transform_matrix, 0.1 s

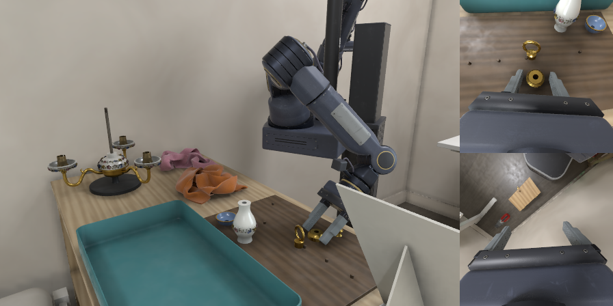R 41 -439 346, 0 0 -100, 87 50 0, 110. L -175 554 24, 43 58 -69, 81 -59 0, 55. Base. Camera -373 1233 430, 51 -81 -29, -85 -53 -2
right matrix: -0.500 0.866 0.002 0.041 0.866 0.500 0.000 -0.439 -0.001 0.002 -1.000 0.346; gripper: 0.110
left matrix: 0.408 0.808 0.425 -0.175 0.561 -0.589 0.582 0.554 0.720 0.001 -0.694 0.024; gripper: 0.055
base: 0.000 0.000 0.000

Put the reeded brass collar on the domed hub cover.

right matrix: -0.500 0.866 0.001 0.041 0.866 0.500 0.000 -0.439 0.000 0.001 -1.000 0.346
left matrix: 0.408 0.808 0.425 -0.175 0.561 -0.589 0.581 0.554 0.720 0.002 -0.694 0.023; gripper: 0.015
